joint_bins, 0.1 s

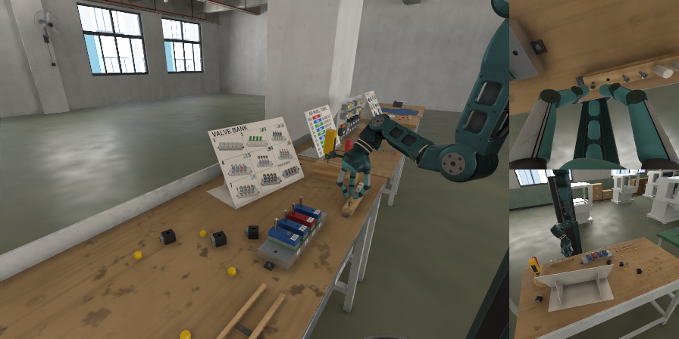R joints 38 -2 105 39 -95 105, 356 -128 78, 0 0 -100, -73 -69 0, 20, tips 0 -18 152, 16 9 152, -16 9 152. Torso joints 842. Base. Camera 224 733 493, 49 -79 -38, -85 -53 1

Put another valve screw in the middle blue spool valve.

128 128 126 128 130 127 35 128 128 128 128 128 128 128 128 128 128 128 128 128
